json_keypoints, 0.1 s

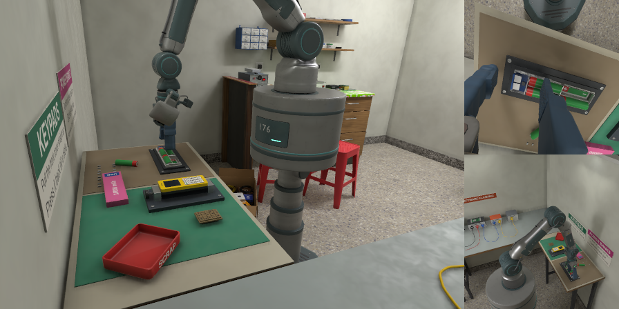R 475 -163 38, 0 0 -100, 40 92 0, 73. Base. Camera 1015 618 351, -69 -64 -34, -69 72 3
{"arm": {"points": [474.8, -163.1, 157.5, 456.6, -205.2, 37.4, 493.2, -120.2, 37.7]}, "base": [0.0, 0.0, 0.000]}

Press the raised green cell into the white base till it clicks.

{"arm": {"points": [474.8, -162.8, 151.1, 456.0, -205.2, 31.1, 492.7, -120.1, 31.1]}, "base": [0.1, -0.1, 0.000]}
